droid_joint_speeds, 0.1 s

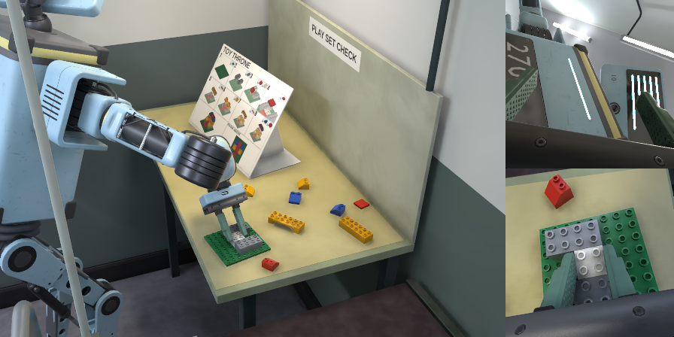R joints 86 85 -101 128 -134 104 160, 250 -532 32, -21 -67 -71, -95 30 0, 30. L joints -2 15 -2 133 135 -73 -134, 233 109 240, -4 -82 57, 63 42 65, 110. Torso joints 434. Base. Camera -590 -1353 987, 62 57 -54, 67 -74 0

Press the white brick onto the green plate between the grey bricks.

[-0.25, -0.03, 0.21, -0.06, -0.04, -0.04, 0.00, 1.00, 0.02, 0.00, -0.01, 0.00, -0.01, 0.02, 0.01, 0.00, -0.002, 0.000, 0.000, 0.00]
